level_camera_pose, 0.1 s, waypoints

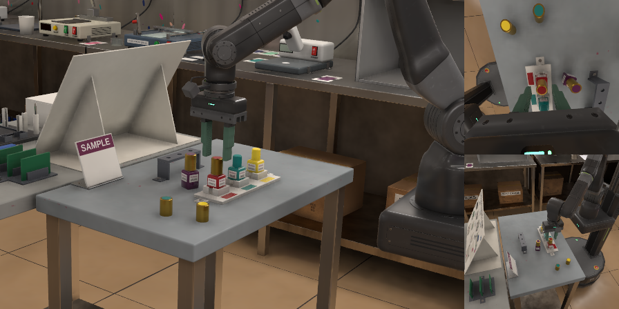R -14 433 1556, 0 100 0, -82 0 57, 41. Base. Camera 1330, 1 27 96, 100 -4 0
R496608639500600500418500557041 B500500500

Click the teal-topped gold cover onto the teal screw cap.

R488598628500600500418501558041
